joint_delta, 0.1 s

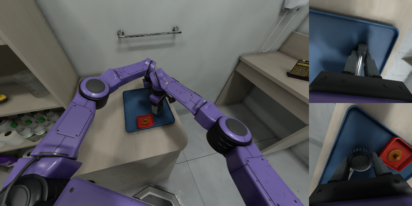R joints 85 -15 97 41 44 112 129, 552 121 44, 0 0 -100, -94 33 0, 58. L joints 98 16 60 42 94 87 24, 682 193 22, 5 -8 -100, 48 -87 9, 24. Torso joints 629. Base. Head 16 48. Camera 127 22 564, 65 18 -74, 27 -96 0

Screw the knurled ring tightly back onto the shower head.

R496498511498485507620492 L499499500498501501500490 E499500
